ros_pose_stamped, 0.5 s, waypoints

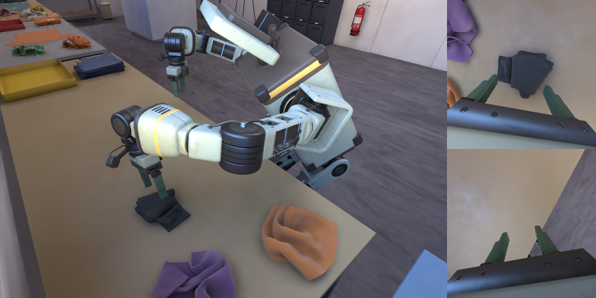R 469 -200 134, 1 0 -100, -45 -89 -1, 54. L 567 327 78, -16 26 -95, 50 -81 -31, 94. Base. Camera 461 872 626, -14 -78 -61, -98 17 0
right_pose: {position: {x: 0.4694, y: -0.1997, z: 0.1341}, orientation: {x: -0.972, y: 0.234, z: -0.006, w: 0.002}}
right_gripper: {position: 0.0543}
left_pose: {position: {x: 0.5673, y: 0.3273, z: 0.0785}, orientation: {x: -0.951, y: -0.268, z: 0.042, w: 0.150}}
left_gripper: {position: 0.0945}
base: {forward: 0.0000, left: 0.0000, turn_left: 0.000}

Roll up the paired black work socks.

right_pose: {position: {x: 0.4694, y: -0.1998, z: 0.1341}, orientation: {x: -0.972, y: 0.234, z: -0.006, w: 0.002}}
left_pose: {position: {x: 0.5605, y: 0.3321, z: 0.0502}, orientation: {x: -0.954, y: -0.277, z: 0.032, w: 0.114}}
left_gripper: {position: 0.0976}
base: {forward: 0.0002, left: -0.0001, turn_left: 0.000}
